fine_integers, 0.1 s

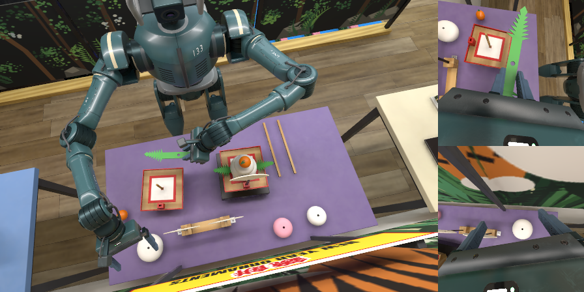R 710 -252 253, 57 15 -81, 26 -97 1, 110. L 415 -54 235, -11 -58 -81, -98 19 0, 23. Base. Camera 705 23 1020, -35 5 -94, 21 98 -3
70981,-25242,25345,-28950,-3892,-9345,11000,41518,-5378,23507,16576,-20049,5398,2327,0,0,0

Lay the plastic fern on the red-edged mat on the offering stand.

70983,-25303,25295,-28945,-3890,-9341,11000,43802,-8954,22206,16590,-20041,5418,2046,-1,7,0
